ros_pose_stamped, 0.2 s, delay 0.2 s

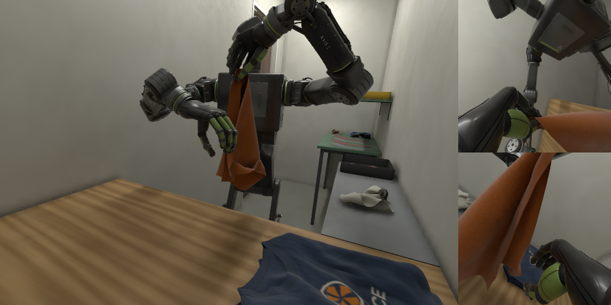R 567 50 272, 2 33 -94, 6 94 33, 36, tips 15 21 124, 21 72 125, 4 72 125, -13 73 121, -28 75 109. L 451 58 457, 12 -45 -88, 75 63 -21, 0, tips 13 -41 124, 22 -48 125, 5 -50 127, -12 -47 121, -28 -49 110. Base. Camera 1114 243 405, -93 -29 -23, -31 95 4
right_pose: {position: {x: 0.5674, y: 0.0505, z: 0.2719}, orientation: {x: 0.034, y: 0.985, z: 0.167, w: 0.006}}
right_gripper: {position: 0.0359}
right_thumb: {thumb_x: 0.0148, thumb_y: 0.0214, thumb_z: 0.1241}
right_index: {index_x: 0.0208, index_y: 0.0722, index_z: 0.1252}
right_middle: {middle_x: 0.0042, middle_y: 0.0724, middle_z: 0.1252}
right_ring: {ring_x: -0.0126, ring_y: 0.0728, ring_z: 0.1215}
right_little: {little_x: -0.0276, little_y: 0.0746, little_z: 0.1092}
left_pose: {position: {x: 0.4514, y: 0.0581, z: 0.4567}, orientation: {x: 0.390, y: 0.888, z: -0.188, w: 0.152}}
left_gripper: {position: 0.0000}
left_thumb: {thumb_x: 0.0130, thumb_y: -0.0409, thumb_z: 0.1244}
left_index: {index_x: 0.0217, index_y: -0.0478, index_z: 0.1249}
left_middle: {middle_x: 0.0054, middle_y: -0.0501, middle_z: 0.1269}
left_ring: {ring_x: -0.0120, ring_y: -0.0469, ring_z: 0.1213}
left_little: {little_x: -0.0280, little_y: -0.0492, little_z: 0.1096}
base: {forward: 0.0000, left: 0.0000, turn_left: 0.000}

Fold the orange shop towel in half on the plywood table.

right_pose: {position: {x: 0.5618, y: 0.0618, z: 0.2531}, orientation: {x: 0.038, y: 0.987, z: 0.155, w: 0.007}}
right_gripper: {position: 0.0357}
right_thumb: {thumb_x: 0.0150, thumb_y: 0.0213, thumb_z: 0.1241}
right_index: {index_x: 0.0208, index_y: 0.0723, index_z: 0.1252}
right_middle: {middle_x: 0.0042, middle_y: 0.0725, middle_z: 0.1251}
right_ring: {ring_x: -0.0126, ring_y: 0.0729, ring_z: 0.1214}
right_little: {little_x: -0.0275, little_y: 0.0748, little_z: 0.1092}
left_pose: {position: {x: 0.4514, y: 0.0580, z: 0.4568}, orientation: {x: 0.390, y: 0.888, z: -0.188, w: 0.153}}
left_thumb: {thumb_x: 0.0197, thumb_y: -0.0765, thumb_z: 0.1052}
left_index: {index_x: 0.0184, index_y: -0.0290, index_z: 0.1152}
left_middle: {middle_x: 0.0047, middle_y: -0.0370, middle_z: 0.1196}
